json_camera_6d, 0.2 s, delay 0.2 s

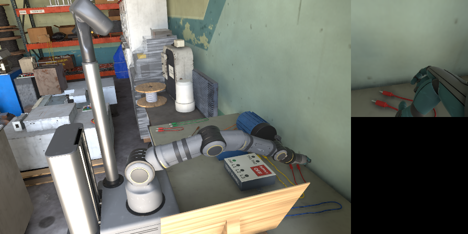R 552 204 1119, 24 39 89, 95 8 -30, 28, tips 13 11 92, 13 66 92, 5 37 62. Base. Camera 764, -6 -91 -41
{"arm": {"position": [0.552, 0.204, 1.119], "rotation": [0.185, -0.918, 0.351, 0.952, 0.079, -0.296], "gripper": 0.028, "thumb": [0.013, 0.011, 0.092], "index": [0.013, 0.066, 0.092], "middle": [0.005, 0.037, 0.062]}, "base": [0.000, 0.000, 0.000]}

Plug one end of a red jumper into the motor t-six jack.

{"arm": {"position": [0.560, 0.272, 1.161], "rotation": [0.193, -0.917, 0.349, 0.948, 0.082, -0.308], "gripper": 0.022, "thumb": [0.013, 0.018, 0.090], "index": [0.013, 0.062, 0.091], "middle": [0.005, 0.037, 0.062]}, "base": [0.000, 0.000, 0.000]}
